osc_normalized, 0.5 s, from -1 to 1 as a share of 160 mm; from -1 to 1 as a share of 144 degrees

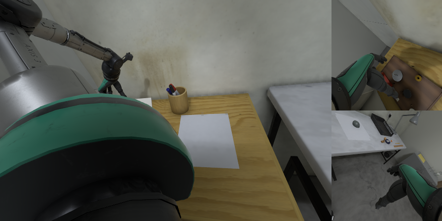R 409 -331 265, 0 0 -100, 100 0 0, 96, tips 15 -12 123, 21 106 124, 4 106 125, -13 107 122, -28 104 102. L 93 763 119, 2 -6 -100, 60 -80 6, 96, tips 15 12 123, 24 -105 124, 6 -106 125, -10 -40 66, -22 -39 60. Base. Head 67 32. Camera 129 83 462, 20 78 -59, 90 -39 -20

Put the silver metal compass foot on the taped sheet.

[0.000, 0.000, 0.000, 0.000, 0.000, 0.000, -1.00, 0.000, 0.000, 0.000, 0.000, 0.000, 0.000, 0.000, 0.000, 0.000, 0.000, 0.000, 0.000, 0.000, 0.000, 0.000, -0.136, 0.080, -0.020, 0.021, 0.007, 0.030, -1.00, 0.000, 0.000, 0.000, 0.000, 0.000, 0.000, 0.000, 0.000, 0.000, 0.000, 0.000, 0.000, 0.000, 0.000, 0.000, 0.000, 0.000, 0.000, 0.000, 0.000]
